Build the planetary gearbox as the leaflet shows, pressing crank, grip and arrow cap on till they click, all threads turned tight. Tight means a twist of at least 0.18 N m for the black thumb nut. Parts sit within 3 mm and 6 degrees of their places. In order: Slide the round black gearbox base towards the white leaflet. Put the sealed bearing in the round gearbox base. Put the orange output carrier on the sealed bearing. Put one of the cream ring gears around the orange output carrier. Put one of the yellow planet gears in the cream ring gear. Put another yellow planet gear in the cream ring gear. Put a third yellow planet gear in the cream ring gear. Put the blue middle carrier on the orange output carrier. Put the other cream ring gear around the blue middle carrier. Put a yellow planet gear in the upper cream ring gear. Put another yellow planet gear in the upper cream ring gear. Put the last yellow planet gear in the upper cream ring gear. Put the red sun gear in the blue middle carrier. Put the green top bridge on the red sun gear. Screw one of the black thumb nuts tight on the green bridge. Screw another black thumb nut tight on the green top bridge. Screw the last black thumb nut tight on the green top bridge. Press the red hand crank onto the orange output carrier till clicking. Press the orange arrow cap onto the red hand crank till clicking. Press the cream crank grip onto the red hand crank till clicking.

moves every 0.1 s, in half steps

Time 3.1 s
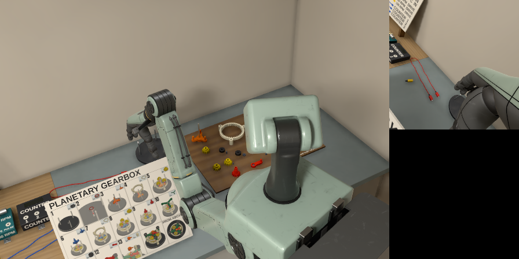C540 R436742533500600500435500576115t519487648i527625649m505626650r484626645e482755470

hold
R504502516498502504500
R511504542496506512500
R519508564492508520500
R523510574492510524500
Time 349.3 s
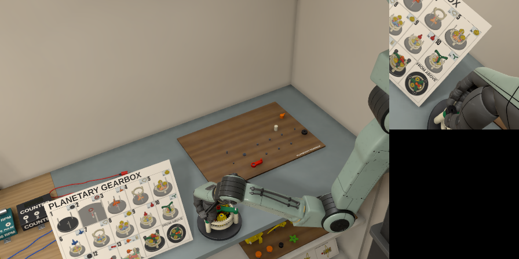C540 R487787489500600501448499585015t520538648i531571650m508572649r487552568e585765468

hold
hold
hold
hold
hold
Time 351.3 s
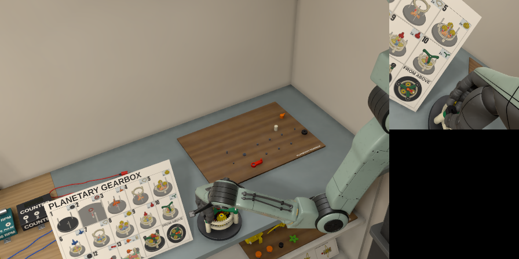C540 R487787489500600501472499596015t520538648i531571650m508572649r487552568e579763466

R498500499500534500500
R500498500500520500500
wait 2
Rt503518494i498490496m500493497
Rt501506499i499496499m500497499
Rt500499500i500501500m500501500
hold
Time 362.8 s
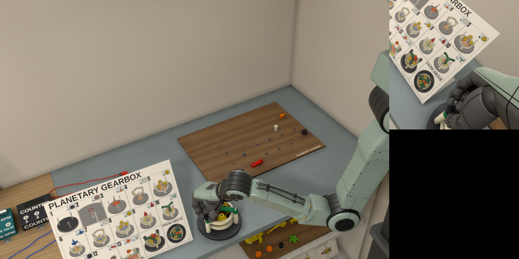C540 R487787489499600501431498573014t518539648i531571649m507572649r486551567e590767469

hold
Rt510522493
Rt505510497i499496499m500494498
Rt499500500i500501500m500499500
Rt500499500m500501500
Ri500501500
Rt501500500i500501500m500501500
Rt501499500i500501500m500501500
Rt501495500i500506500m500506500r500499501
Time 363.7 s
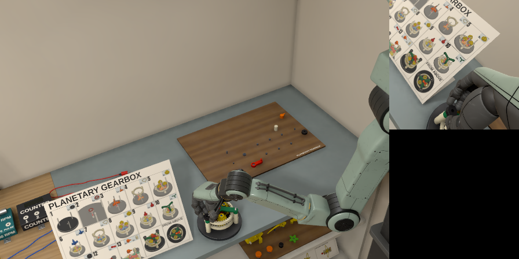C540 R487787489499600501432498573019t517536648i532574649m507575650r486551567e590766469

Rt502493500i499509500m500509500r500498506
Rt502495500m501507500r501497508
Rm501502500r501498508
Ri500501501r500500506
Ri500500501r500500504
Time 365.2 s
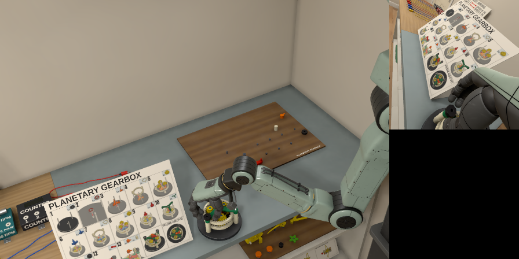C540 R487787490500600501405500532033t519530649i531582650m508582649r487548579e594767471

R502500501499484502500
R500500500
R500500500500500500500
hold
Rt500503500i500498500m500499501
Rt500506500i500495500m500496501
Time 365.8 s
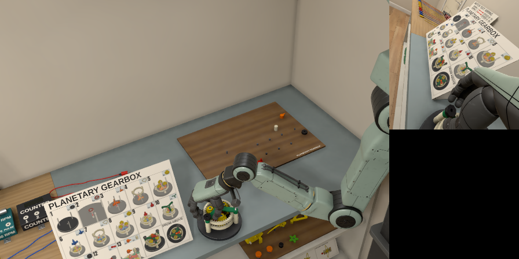C540 R487787490499600500403499524032t519530649i531582650m508582650r487548579e594767472

Rt500506500i500495500m500495500
Rt500506500i500494500m500494500
Rt500506500i500494500m500494500
Rt500500499i500494500m500494500
Ri500499499m500494499
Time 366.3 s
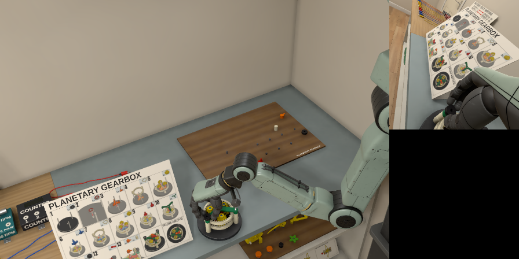C540 R487787490499600500403499525019t519536649i531574651m508573651r487548579e594767472

Rt501508498i499496499m500497499
Rt502519496i499493498m499495497r500501498
Rt503527492i498488496m499491495r500500496
Rt503525492
Rr500500497
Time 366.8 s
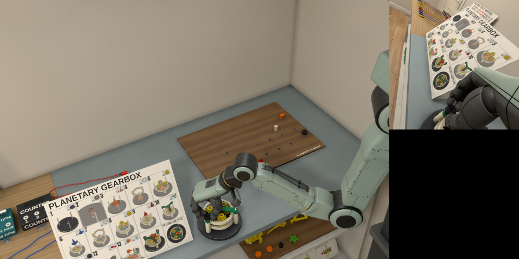C540 R487787490499600500403499525015t518538649i531574650m508572650r487548576e594767472

Rr500500497
Rr500500497
Rr500501497
R498498499500502500500r500501497
R498498499500514500500
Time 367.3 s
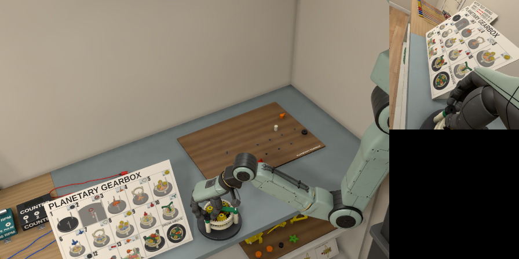C540 R487787490499600500404499527015t518538649i531573650m508572650r487549571e594767472

R498498499500526500500t504524492i498487496m499490496r500501497
R500498497500532500500t505527490i498486495m499489495
R498498499500534500500t507527491r500501498
R498498499500534500500r500502499
R498498499500534500500t509526491
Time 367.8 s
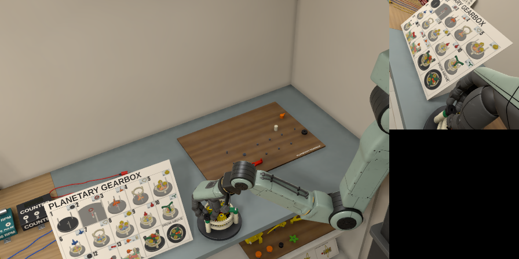C540 R487787490500600500416500554014t514539648i532572650m507571649r487552568e593767470

R498498499500534500500
R497498500502534501500
R497498500502536501500t512526491
R499498502500536500500
R499498502501534498500t515526491m500488495
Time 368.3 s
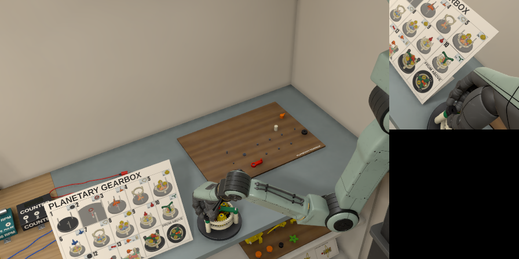C540 R487787489499600500437499577013t514540648i532570649m507573650r487552568e589766469

R500498503501532498500
R500498503500522500500
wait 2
Rt510520494i497492497m500490496
Rt504507498i499497499m500496498
Rt500499500i500501500m499500500
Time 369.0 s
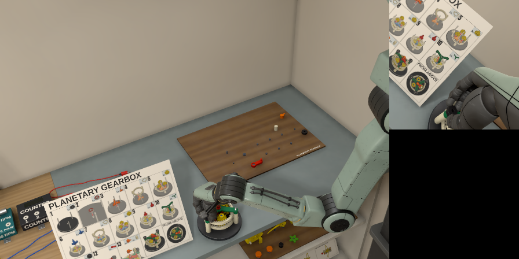C540 R487787489499600501446499584015t514538648i532570649m508573650r487552568e586765468

Rm500501500
Rt501500500i500501500
Rt501500500i500501500m500501500
Rt501498500i500503500m500503500
Rt503494500i499507500m500506500r500498503
Rt504492500i499510500m500507500r500497507
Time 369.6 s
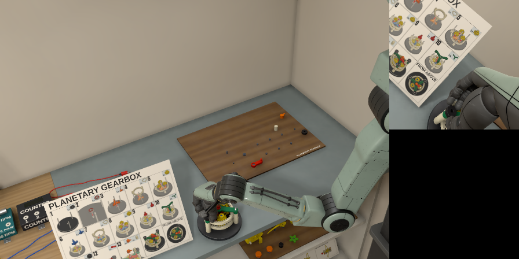C540 R487787490499600501447499585024t515534649i532576649m507577650r487552568e585765468

Rt504495500i499507500r500497508
Rt502499500m501502500r500499507
Rt501501500r500500505
Rr500500503
hold
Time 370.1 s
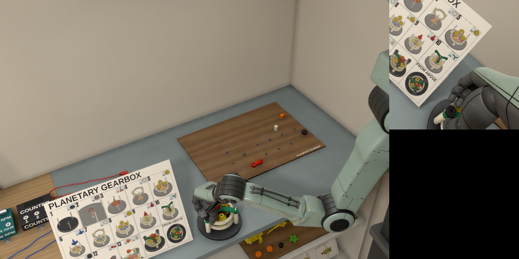C540 R487787490499600501447499585034t519530649i531583650m508582650r487549579e585765468

hold
R503474502
R510452510t501501500m500499500
R534462540500496500500t501503499m500498499
R563484571500494500500t501510498i499496499m499495498r500500498
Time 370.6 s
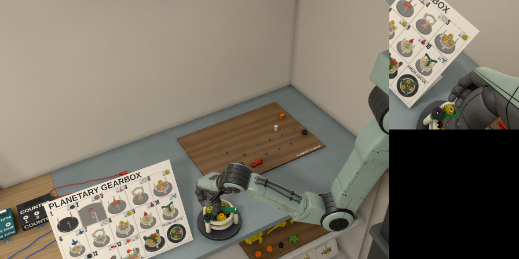C540 R492780496499600501445499584030t520532648i531582649m508580649r487549579e586766469

R579494587500492500500t500500501i500498500m499500500r500500501
R581498591500492500500t500505499i500498500m500498500r500500499
R580502589503494500500t500495501i500501501m500503501r500500501
R578502588503494500500
R576502584503492500500
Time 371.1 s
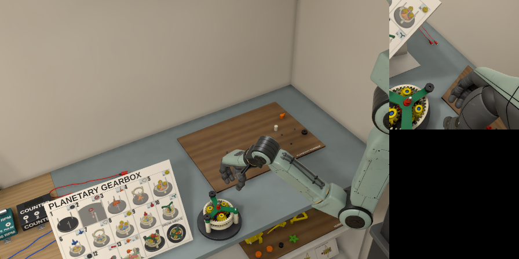C540 R514780520499600501439499579030t520532649i530581650m508581650r487549579e603769472

R573500582502494501500
R568500578502494501500
R568502575503494500500
R567502574503494500500
R567502574501496498500
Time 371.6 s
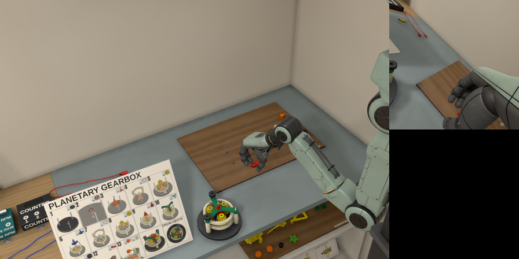C540 R533780542498600501434498575031t520531649i530581650m508581650r487549579e610769470

R565500575501496498500
R567500577503494500500
R568502578503494500500
R571500580501494498500
R576500587501494498500
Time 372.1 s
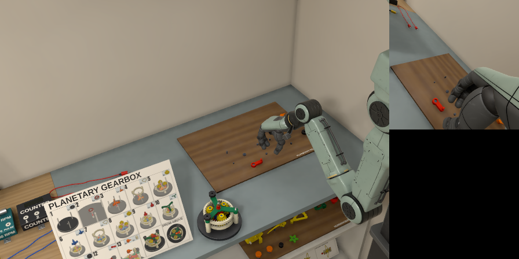C540 R552780564497600502430497571031t520531649i530581650m508581650r487549579e608769476

R578502591502492501500
R580502589502492501500
R580500589501494498500
R580500589501494498500
R580500589501494498500
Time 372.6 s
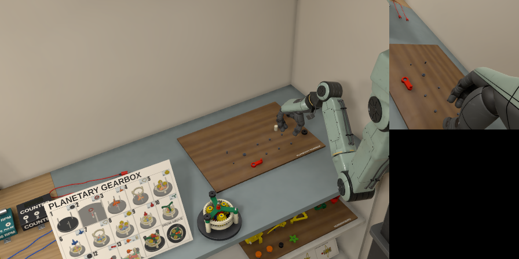C540 R575781589496600502425496566031t520531649i530581650m508581650r487549579e609766495

R580500589503494500500
R578506588503492500500
R575516586503492500500
R560536569501494498500
R539560544
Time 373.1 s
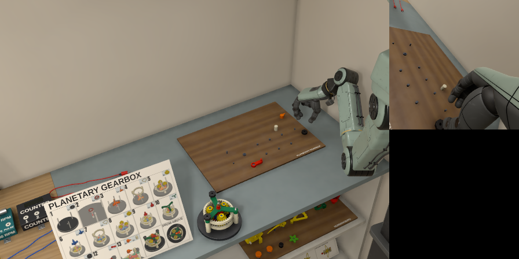C540 R594787612496600502420495560031t520531649i530581650m508581650r487549579e616758514

R518570519
R505566504
R498548499
hold
R498504499
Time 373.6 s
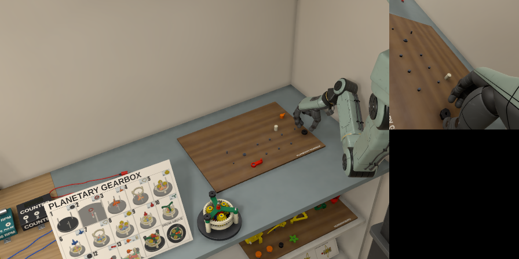C540 R595799613496600503420496560031t520531649i530581650m508581650r487549579e616759513

hold
hold
R500508500502502501500
R498522499502504501500
R500530497
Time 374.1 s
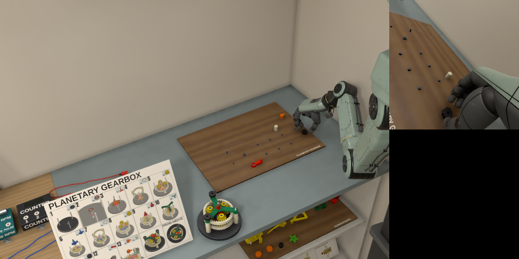C540 R595802613496600504422495562031t520531649i530581650m508581650r487549579e616759512

R498530499
R500522500
R500510500
hold
Rt499503500i500498500m500498500
Rt500505500i500495500m500495500
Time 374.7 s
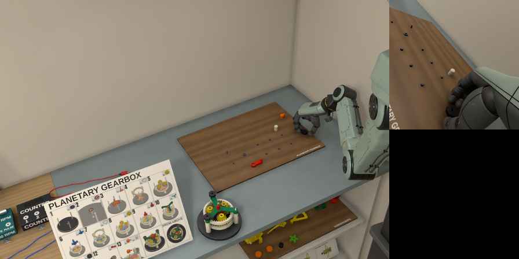C540 R595805613496600504422495562031t520532649i530581650m508581650r487549579e616760511

Rt500505500
Rt500505500i500495500m500495500
Rt500505500i500495500m500495500
Rt500505500i500495500m501495500
Rt500501500i500499500m501498500
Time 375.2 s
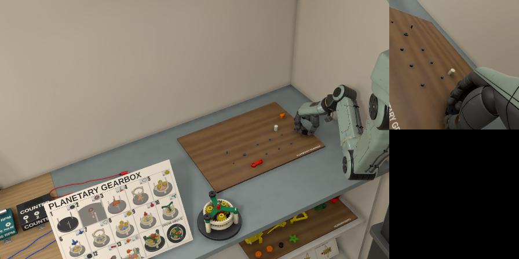C540 R595805613496600504422495562019t520536649i531574650m508574650r487549579e616760511

Rt500505498i500498499m500499499
Rt500509497i500496498m499498498r500500497
Rt501510497
Ri499496499m500497499r500500496
Rr500500497
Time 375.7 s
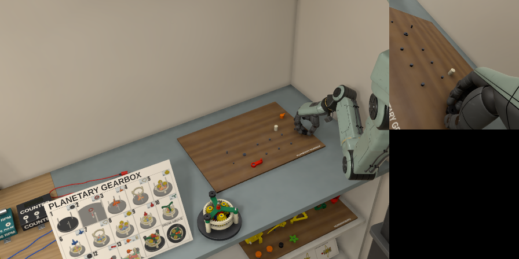C540 R595806613496600504422495562017t520538648i531573650m508574649r487549576e616760511

Rt500507499m500496499r500500497
Rr500500497
Rr500501497
R500494500r500501497
R500468500
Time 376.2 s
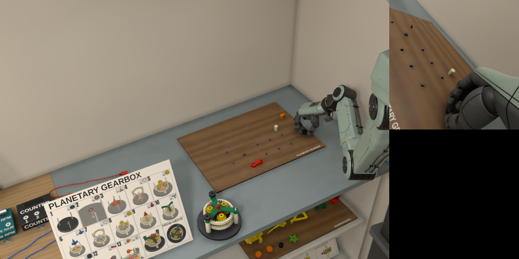C540 R595805613496600504422495562017t520538649i531573650m508574650r487550571e616760511

R498436499r500501497
R492408488
R478404470499496502500
R457430442499480502500r500501499
R440464418499466502500
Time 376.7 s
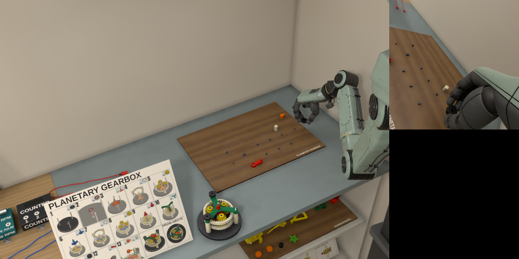C540 R590784606495600504418494557017t520538649i531573650m508574650r487551568e615760511

R430486408497462500500
R427496403497464500500
R427498403497466500500
R428498401496466502500
R428498404498464503500
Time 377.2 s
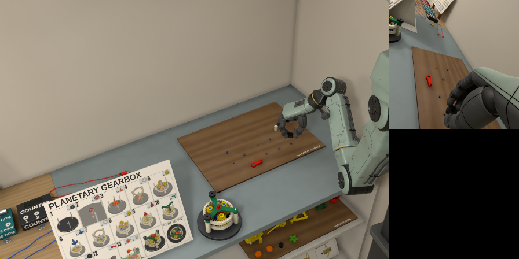C540 R571782579495600502404495527017t520538649i531573650m508574650r487551568e610764499

R428500404499464502500
R427498403497466500500
R427498403496466502500
R427498403496466502500
R428498401498466503500
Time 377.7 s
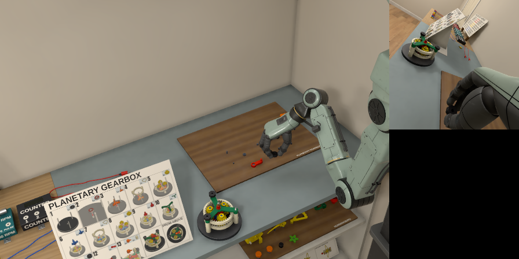C540 R551781553495600499400495495017t520538649i531573650m508574650r487551568e606767488

R428498401497464503500
R428498401497464500500
R427498403497466500500
R427498403498466503500
R427498403498466503500
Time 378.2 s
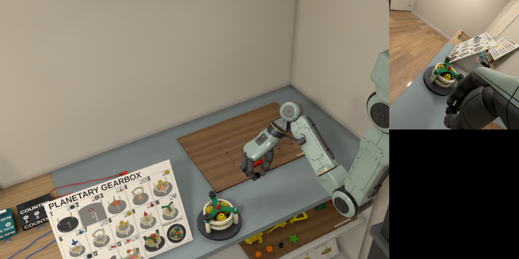C540 R532780526496600497407495463017t520538649i531573650m508574650r487551568e603768482

R427498403498464503500
R430498405496460502500
R436502413496460502500
R447512429498474503500
R462516449
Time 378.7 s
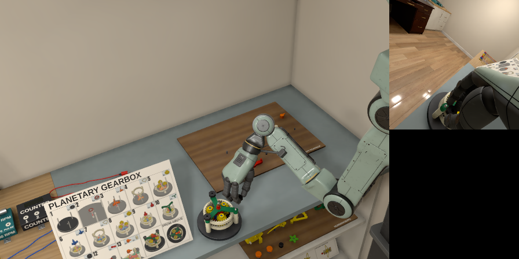C540 R514781502497600495424494436017t520538649i531573650m508574650r487551568e595767482

R481512472
hold
hold
R499500502
hold
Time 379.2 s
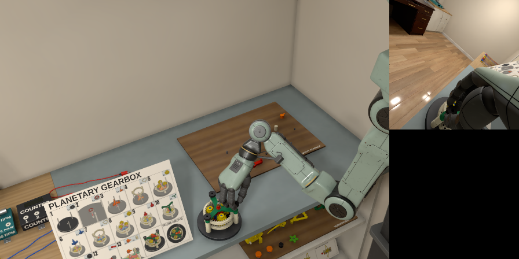C540 R512782498496600494424493435017t520538649i531573650m508574650r487551568e596767480

hold
R501502498501500498500
R500506497502500497500
R500508497
R500508500
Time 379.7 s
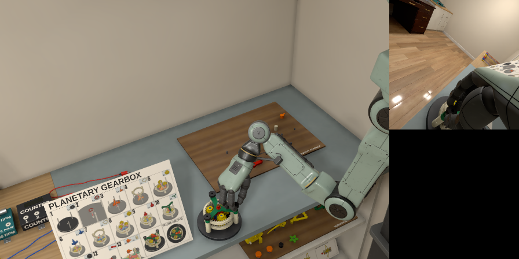C540 R512784498497600495424495435017t520538649i531573650m508574650r487551568e596767480

R500510500
R501510498
R501508498
R500506500
hold
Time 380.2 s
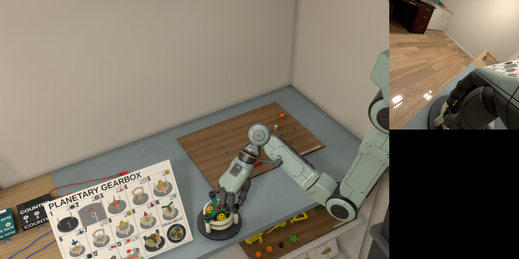C540 R512786498497600495424495435019t520537649i531574650m508574650r487551568e597767479

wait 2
Rt500503499i500498499m500499499
Rt500499500i500501500m500501500
hold
Rt500499500i500501500m500501500
Rt500499500i500501500m500501500
Rt500498500i500502500m500502500
Rt500495500i500506500m500506500r500499502
Rt500496500m500505500r500498506
Rr500499506
Rr500499507
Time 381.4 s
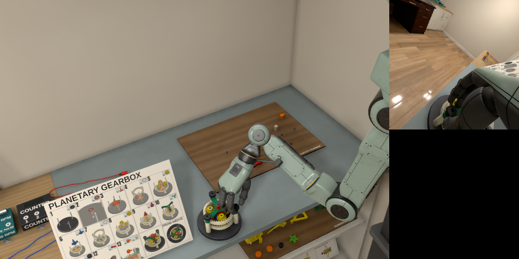C540 R512786498497600495424494435030t520531649i531581650m508581650r487550573e597767479

R498496486503500500500r500499506
R497492469506500499500r500499505
R491492467
R484496472
R479498481t499504499
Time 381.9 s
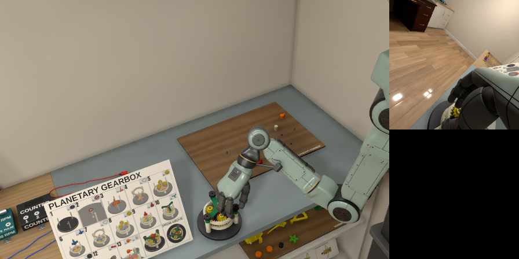C540 R510785492498600498424497435036t521526650i531581650m508581650r487549579e597767477

R476500486t499507499
R472500493t497508498
R472500503t495508498
R474502513t492507498
R480500522t491503499
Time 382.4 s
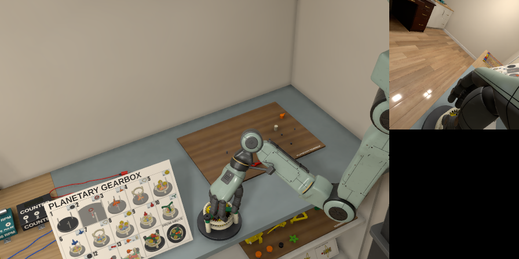C540 R504785490498600497424497436028t522535648i531581650m508581650r487549579e593767479

R489498527500498500500t493501500
R498500524t497498501
R507500521t501496501
R513500518t503496501
R519500515t504496501
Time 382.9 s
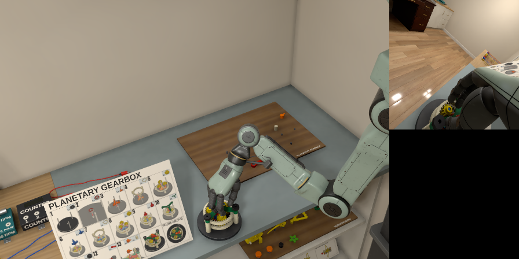C540 R504785497498600497424496435028t517534648i531581650m508581650r487549579e591766481

R523502506
R525502497t504495501
R526502490500498500500t505495501
R521502481t507496501
R513504474
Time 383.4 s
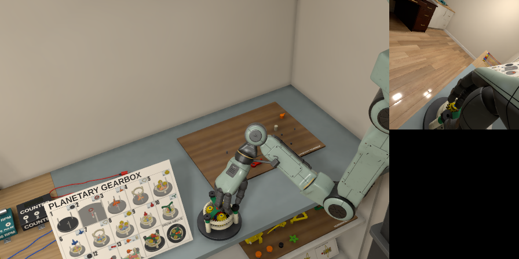C540 R510784496497600498425496434034t517528649i531581650m508581650r487549579e595767480

R504504473t506502500
R496504473
R486502479t503506499
R480502484t501507499
R475500493t498508499
